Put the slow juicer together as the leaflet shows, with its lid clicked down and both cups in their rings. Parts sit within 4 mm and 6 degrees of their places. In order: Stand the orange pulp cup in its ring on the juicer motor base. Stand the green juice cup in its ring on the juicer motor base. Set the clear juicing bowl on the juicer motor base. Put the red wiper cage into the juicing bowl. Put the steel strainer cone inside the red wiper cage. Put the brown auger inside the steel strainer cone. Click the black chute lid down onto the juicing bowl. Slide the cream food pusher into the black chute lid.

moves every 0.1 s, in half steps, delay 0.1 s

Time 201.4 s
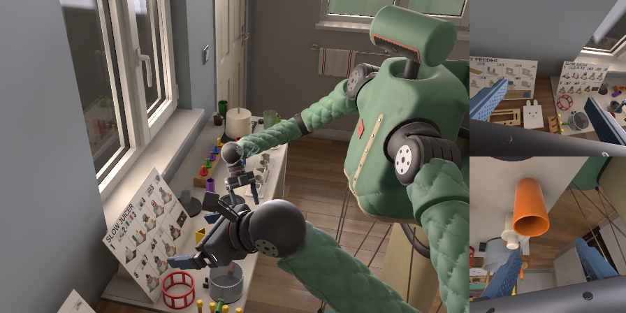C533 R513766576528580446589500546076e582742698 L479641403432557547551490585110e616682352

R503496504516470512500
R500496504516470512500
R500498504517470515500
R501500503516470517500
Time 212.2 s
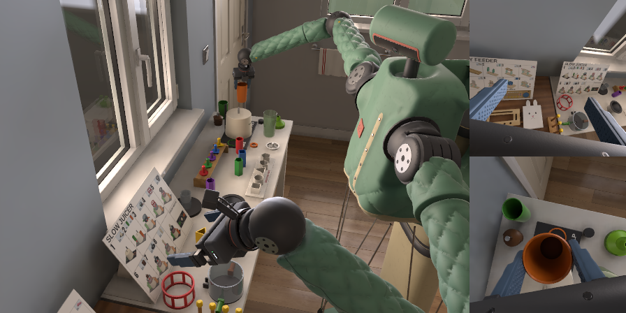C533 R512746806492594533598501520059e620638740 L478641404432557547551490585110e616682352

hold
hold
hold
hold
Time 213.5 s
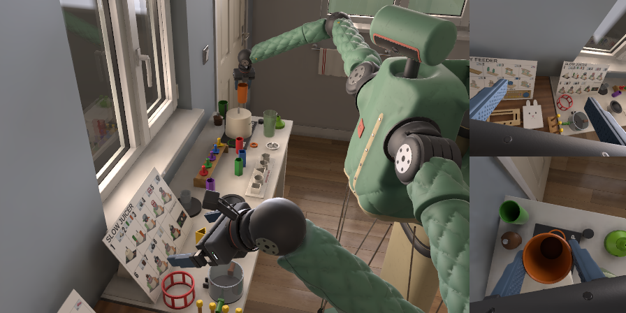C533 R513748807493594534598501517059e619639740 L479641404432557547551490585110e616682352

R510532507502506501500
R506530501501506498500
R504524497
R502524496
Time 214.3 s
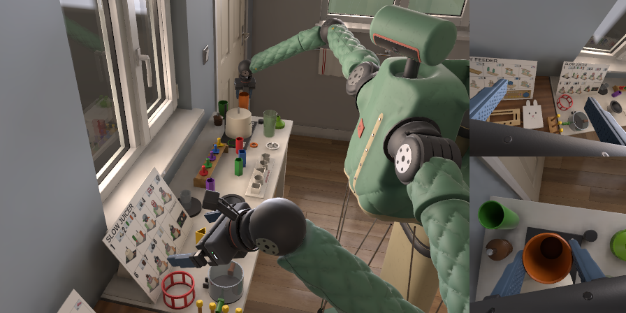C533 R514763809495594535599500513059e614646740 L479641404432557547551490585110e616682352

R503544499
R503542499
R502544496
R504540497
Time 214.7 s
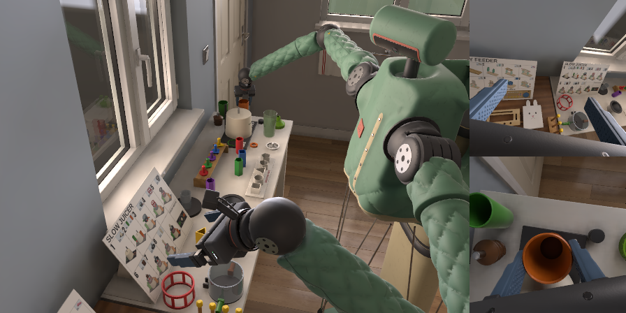C533 R514774809495594534599500513059e611652740 L479641404432557547551490585110e616682352

R504536497502500501500
R503528499
R501518498
R502508496
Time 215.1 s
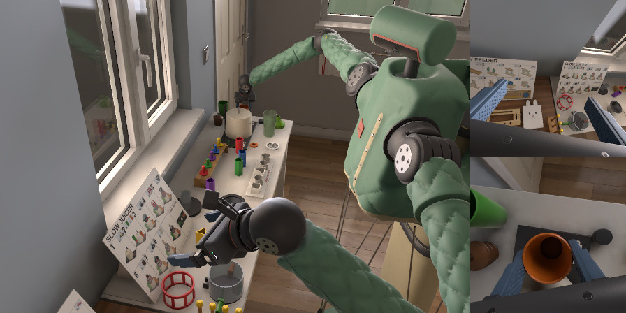C533 R514782809495593535599500513059e608657740 L479641404432557547551490585110e616682352

hold
hold
hold
R501500498498500499510
hold
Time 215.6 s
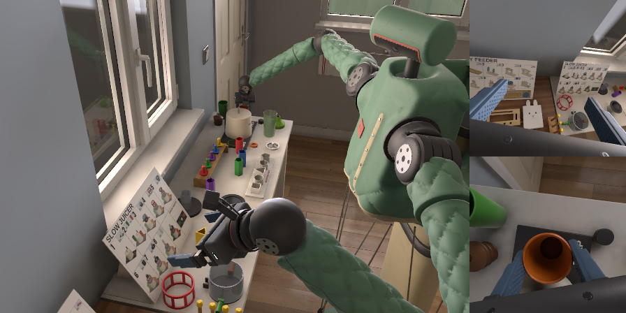C533 R514782809495593536599501513059e608658740 L479641404432557547551490585110e616682352

hold
hold
R504478497
R505452494
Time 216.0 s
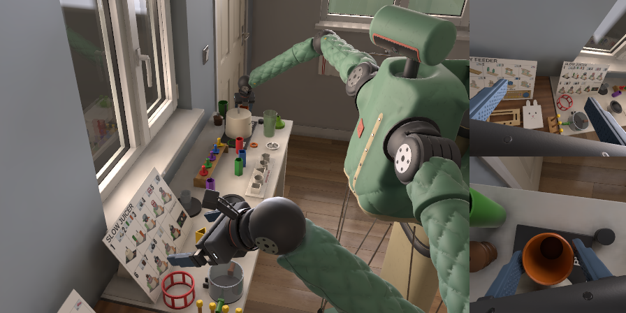C533 R514783809495594535599500513069e607658740 L479641404432557547551490585110e616682352

R500432496502498501500
R493422501504496502500
R476432513508488502507
R451452532516478503500
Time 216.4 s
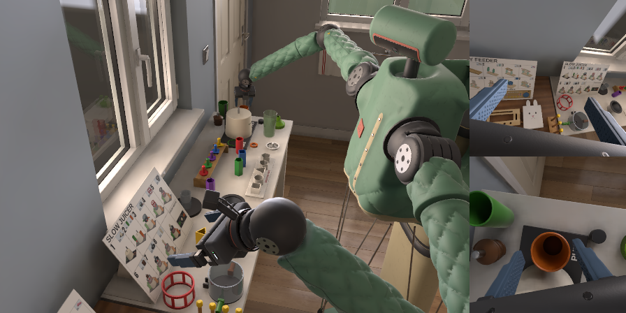C533 R514771809494593536599501514069e611651740 L479641404432557547551490585110e616683352

R432476545522470506500
R425490550523470507500
R425502550523470507500
R426510549523468509500
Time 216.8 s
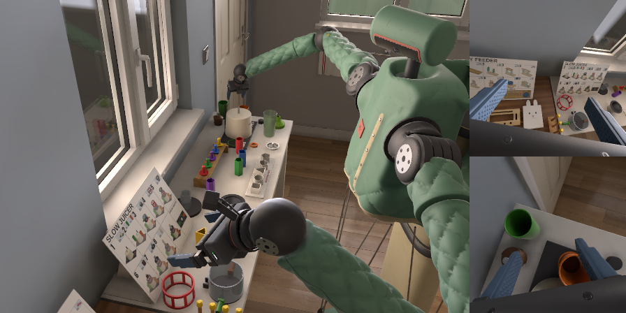C533 R501765817484587546595501533076e608656740 L479641404432557547551490585110e616682352

R435512542520472510500
R451512532516478508500
R471506519513484506500e469532492
R488500507
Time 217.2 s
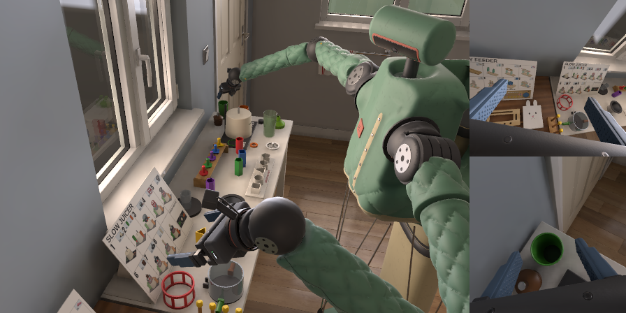C533 R487768827469580552586500551076e600667738 L478641404432557547551490585110e616683352

hold
hold
hold
hold
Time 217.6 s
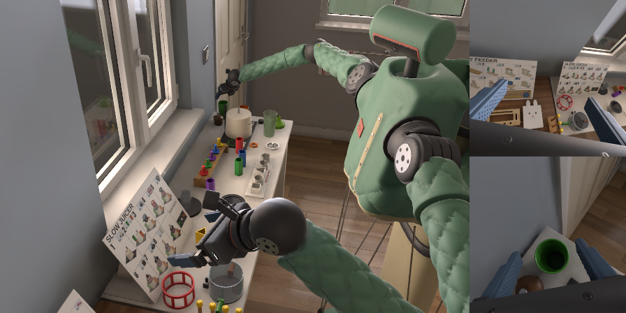C533 R485769828467578553584500553076e598668738 L479641404432557547551490585110e616683353

hold
hold
R504494497
hold
hold
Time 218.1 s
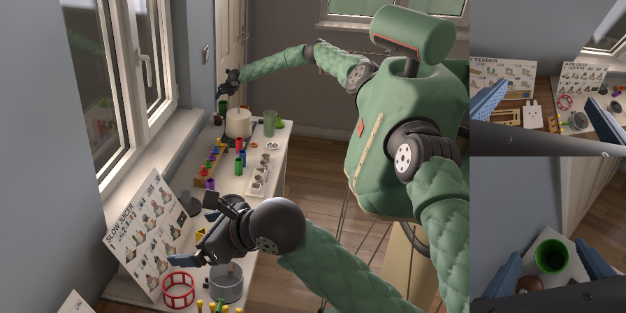C533 R485769828467578554585500553076e598668738 L479641404432557547551490585110e616683352

hold
R502514501
R501534503
R498546504
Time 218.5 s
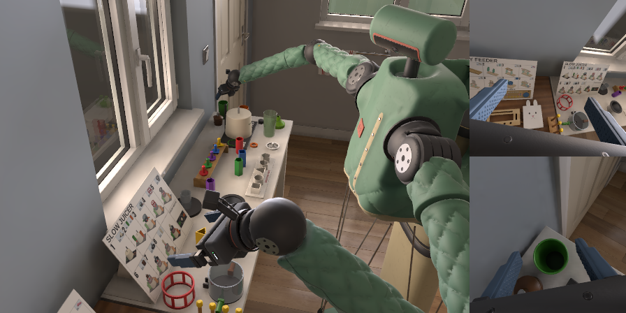C533 R485771828467578554584500553076e598669737 L479641404432557547551490585110e616683352

R498546504
R499542502
R501534503
R502518501
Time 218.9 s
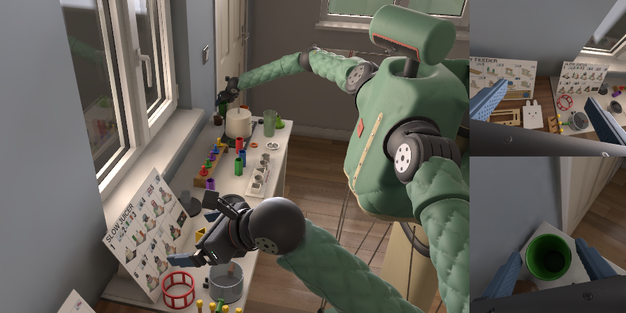C533 R484782829466578553585500553076e593677735 L478641404432557547551490585110e616683352

hold
hold
R504494497500500500477
hold
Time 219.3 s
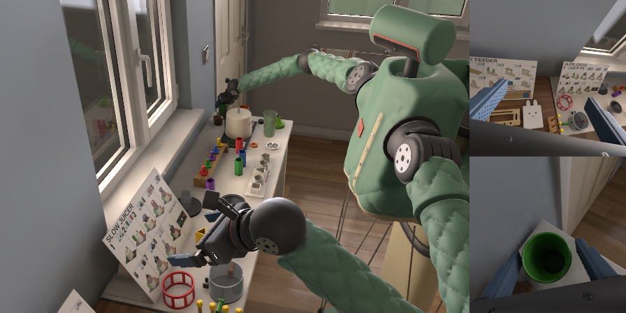C533 R484783830466578553585500553076e592679734 L479641404432557547551490585110e616683353

hold
hold
R501494498
R501480498499500502494
R504462497
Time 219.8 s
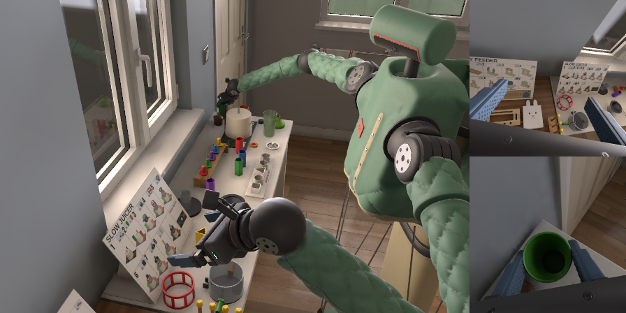C533 R484783830467578553585500553058e592679734 L479641404432557547551490585110e616683352

R505442498
R504434497
R502442496
R502458496
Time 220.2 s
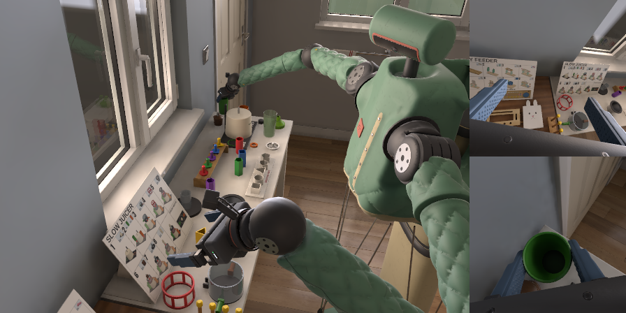C533 R484774830466578553585500553058e596672736 L479641404432557547551490585110e616683353

R501476498
hold
R501496498
hold
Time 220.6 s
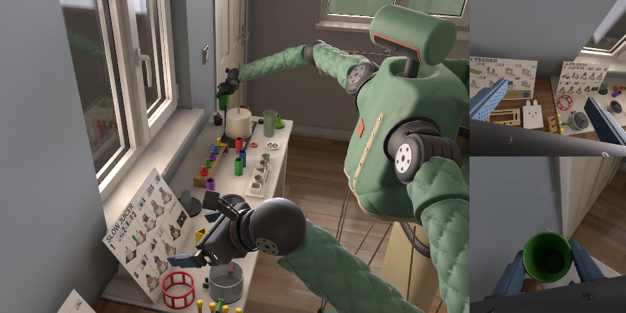C533 R484769829466578553585500553058e597670737 L479641404432557547551490585110e616682352

hold
hold
hold
R502494496
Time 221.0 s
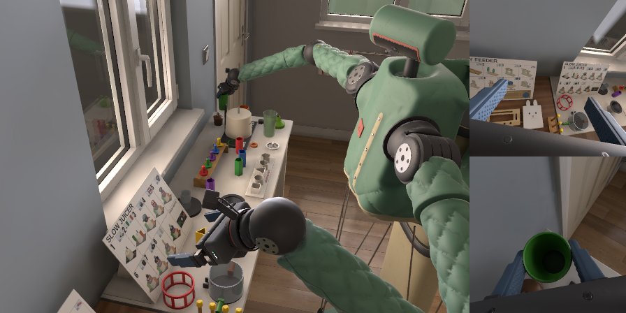C533 R484769830466578553585500553058e597669737 L479641404432557547551490585110e616683352

R502494496
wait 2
R499470497
R494444495502502501500
R494420480500504500500
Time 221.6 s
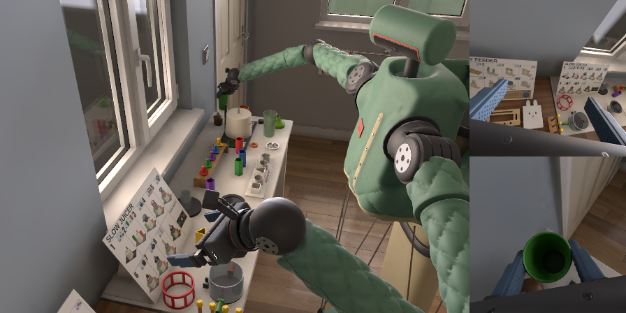C533 R484767829466578553585500553058e598668737 L479641404432557547551490585110e616683352

R499410460500506500500
R505410443
R509418431500504500500
R510426423500504500500
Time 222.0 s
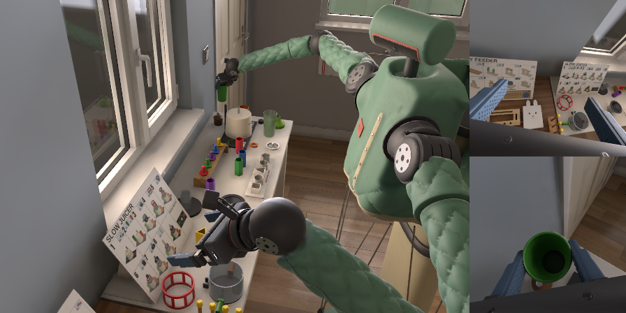C533 R483750822468577555586500551058e605657740 L479641404432557547551490585110e616683353

R511434417500504500500
R515444414498504499500
R517448408498506499500e533468500
R520456403
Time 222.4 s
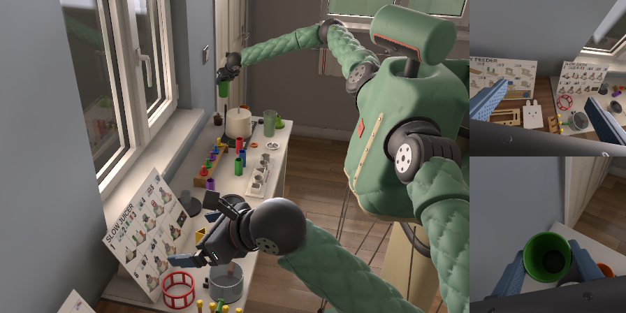C533 R486736805470577556588500548058e614645740 L479641404432557547551490585110e616682352

R521466401500504500500
R524478399500506500500
R524488403
R521500419498504499500
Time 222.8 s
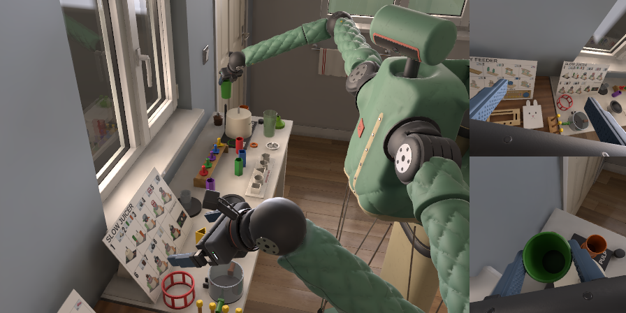C533 R490729785472577557590500544058e622637740 L479641404432557547551490585110e616682352

R517504442
R508506469
hold
R501498498
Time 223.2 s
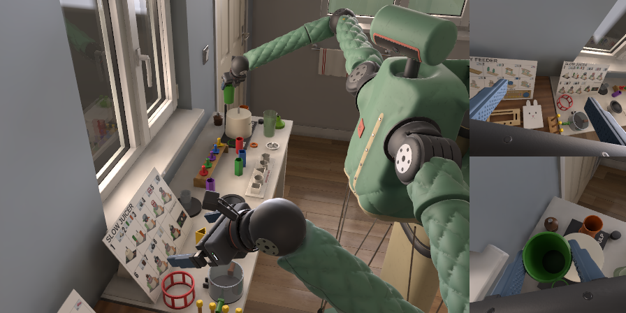C533 R493730772473578557590500543058e624635740 L479641404432557547551490585110e616682352

hold
hold
hold
R503498499
hold
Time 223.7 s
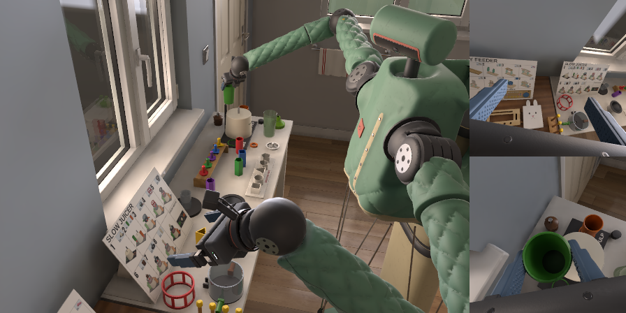C533 R493730772473578557590500543058e624635740 L479641404432557547551490585110e616682352

hold
hold
R509514477500502500500
R515534454
R523550438502504501500
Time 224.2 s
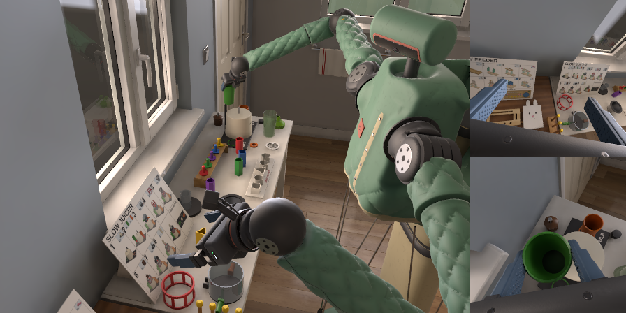C533 R494732771474578557591500542058e623635740 L479641404432557547551490585110e616682352

R525558434500504500500
R521560442500504500500
R516554457500504500500
R512546470
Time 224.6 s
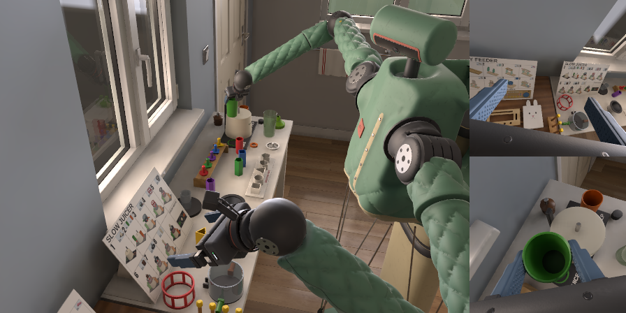C533 R498744758475577558592500540058e621638740 L479641404432557547551490585110e616682352

R509538482498502499500
R506530492
R504526495500502500500
R504526497
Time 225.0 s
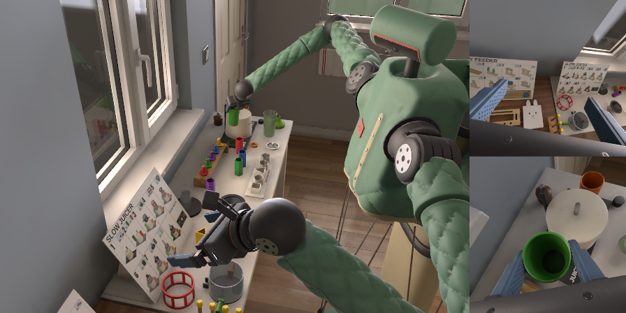C533 R500753754476578558592500538058e618642740 L479641404432557547551490585110e616682352

R503528499
R503534499
R501540498
R501546498
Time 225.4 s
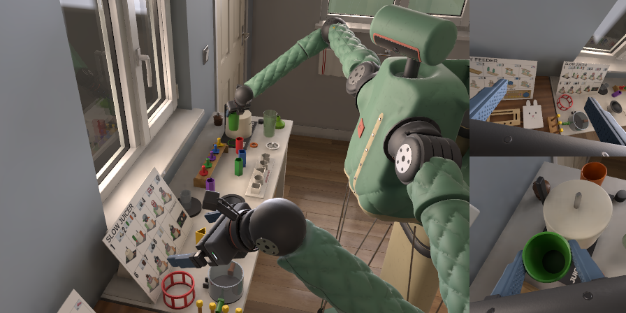C533 R500760753477578558593499538058e615646740 L479641404432557547551490585110e616682352

R503548499
R503546499
R504546497
R503542499
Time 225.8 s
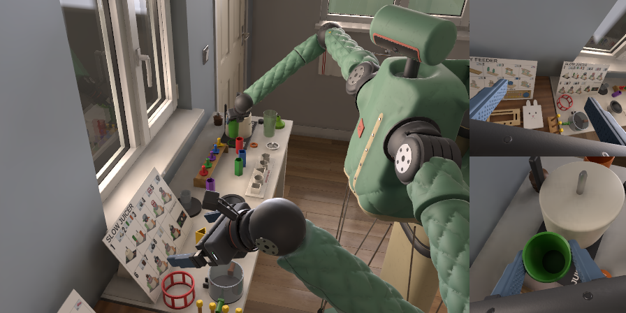C533 R500771753477578558593500538058e611651740 L479641404432557547551490585110e616682352

R501540498
R503532499
R502520501
R503510499
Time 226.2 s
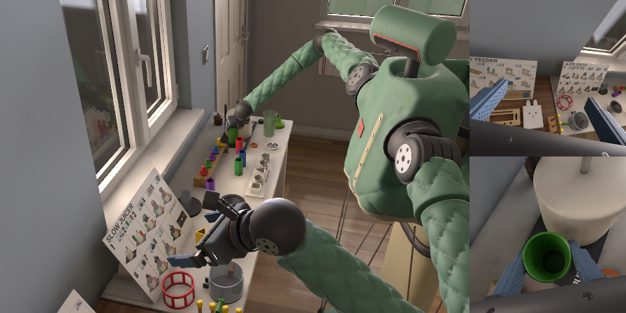C533 R500780753477578558593500538058e608657740 L479641404432557547551490585110e616682352

hold
hold
hold
R503500499500500500511
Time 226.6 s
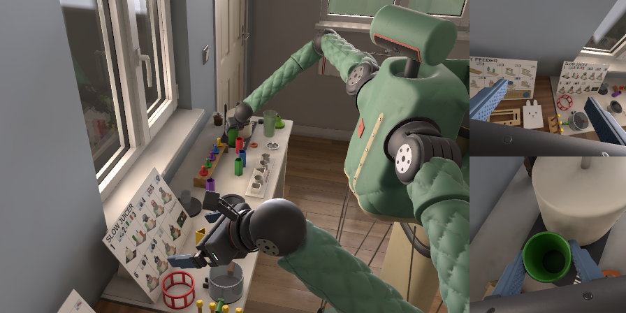C533 R500781753476578558593500538058e608657740 L479641403432557547551490585110e616682352

hold
hold
hold
R503492499
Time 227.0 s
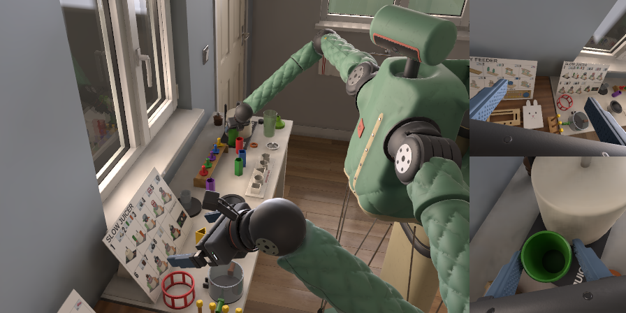C533 R500782753476578558593500538069e608658740 L479641404432557547551490585110e616682352

R504468495
R504444491
R502432477500498500500
R502434459498496499500
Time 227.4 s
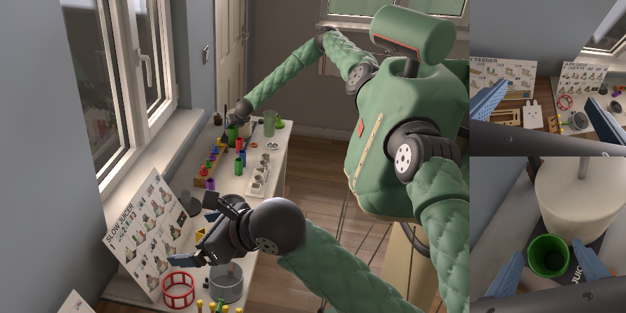C533 R500775752476578558593500538069e610654740 L479641404432557547551490585110e616682352

R500450427498492499500
R498466403498486499460
R495476389498484499460
R496480387498486499460
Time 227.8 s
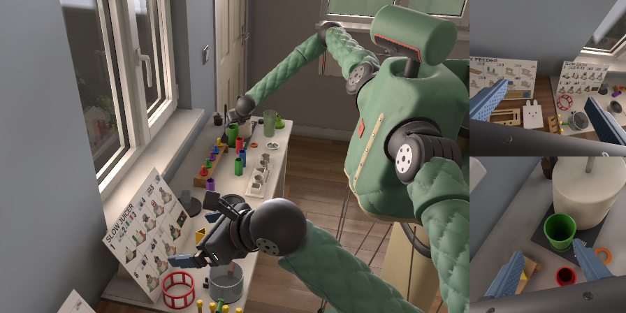C533 R500765735472578555589500545069e612649740 L479641404432557547551490585110e616682352

R497484386498486499500
R497486390498484499476
R496486387496484498500
R496488387496486498500
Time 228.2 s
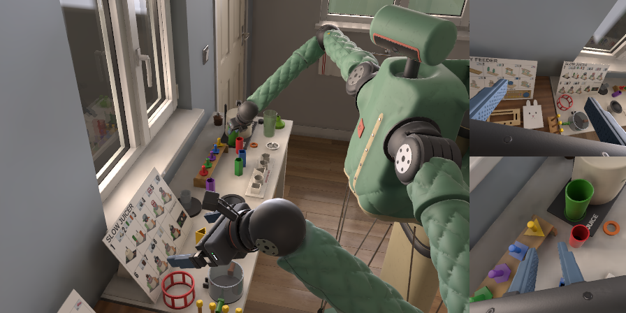C533 R499762711467579551584500555029e610653740 L479641404432557547551490585110e616682352

R497488386498486499500
R498490388498486499500
R496492387498484499500e454554489
R496494387498484499500e449556487
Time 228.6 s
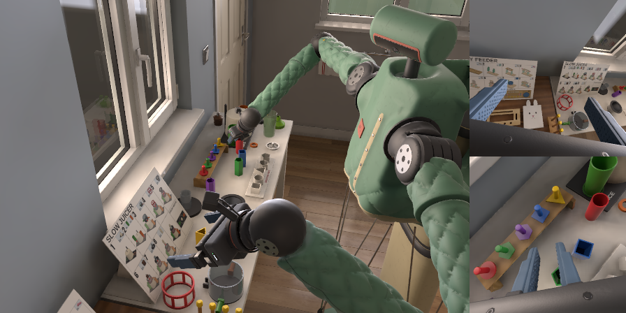C533 R498760686463581546578500563024e604661739 L479641403432557547551490585110e616682352

R496494387498486499500
R497496386496486498500
R497496386496484498500
R497496386498484499500
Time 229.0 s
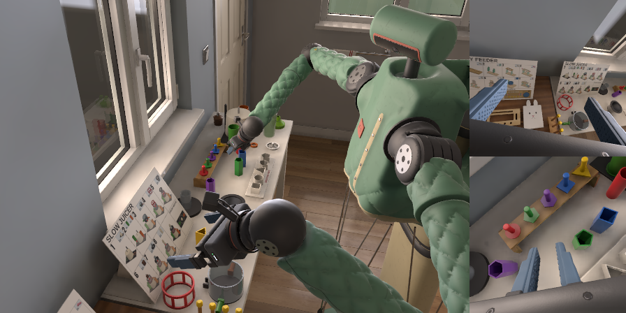C533 R497759662459582540570500571024e594673736 L479641403432557547551490585110e616682352

R498498388499486497500e430572466
R498500388499486497500
R496498387498484499500
R497502390498484499500
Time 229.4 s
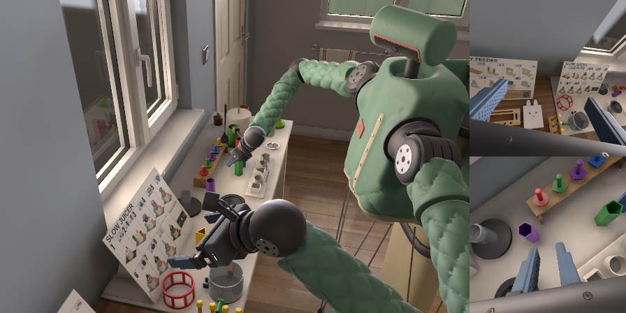C533 R497759637456583535562499579024e580688729 L479641403432557547551490585110e616682352

R499502386496486498500e424572441
R499502391496486498500e425564440
R499502386499484497500e423568430
R499504391499486497500e425566424
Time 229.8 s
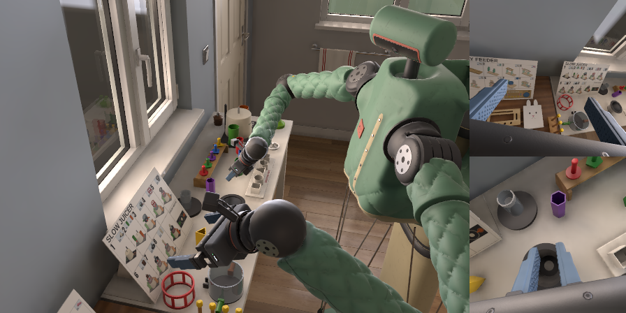C533 R496760613453584529552500585024e565703717 L479641403432557547551490585110e616682352

R496504387498486499500e425564420
R497506390498484499500e426552418
R499506386499484497500e408522418
R498506388499486497500e389486418
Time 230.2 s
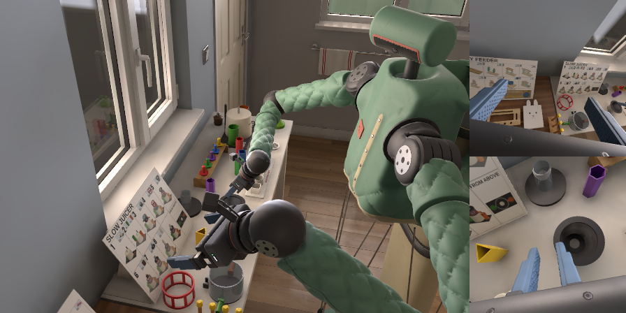C533 R496761588452585523542499591024e550716701 L479641403432557547551490585110e616682352

R498508388496486498500e381464414
R497508390496484498500e388458411
R500508389499484497500e392460402
R501510392499486497500e410474397
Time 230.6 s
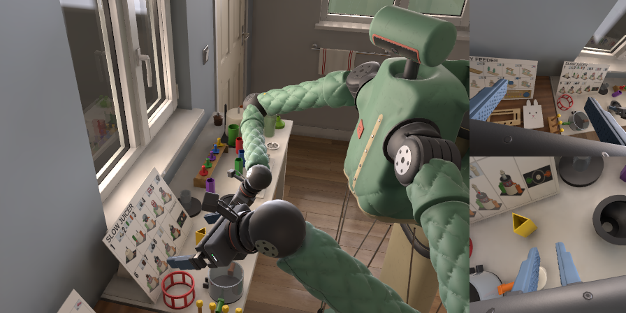C533 R495763563451585517532500595024e527711682 L478641403432557547551490585110e616682352

R499514391497486496500e429492397
R500516389497484496500e430482391
R501520392499484497500e441490392
R498522397499486497500e460508399
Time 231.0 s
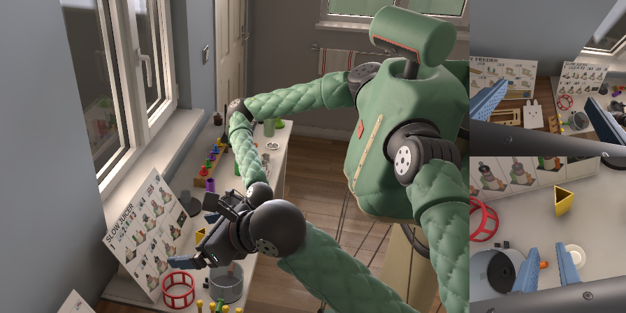C533 R495767539451586511521500598024e510706660 L479641403432557547551490585110e616682352

R501524414499488497500e475520417
R500520440498490499500e486516440
R500510471
R502502492
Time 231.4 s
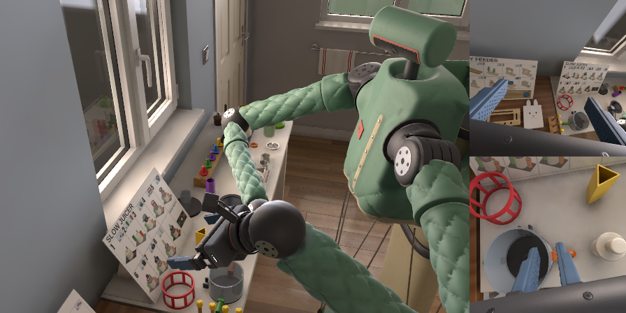C533 R494772522451587507514499599024e504708644 L478641403432557547551490585110e616682352

hold
hold
hold
hold
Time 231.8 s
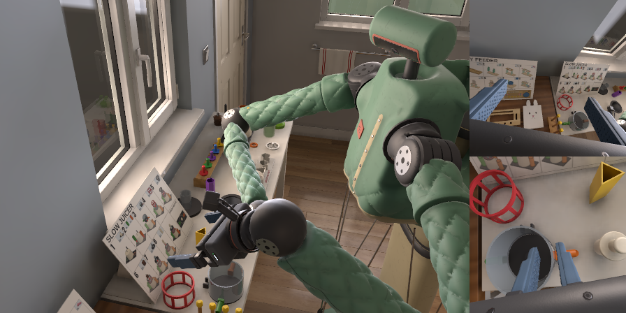C533 R494773522451587507514500599024e504709642 L479641403432557547551490585110e616682352

R501498503
R502498505
hold
hold
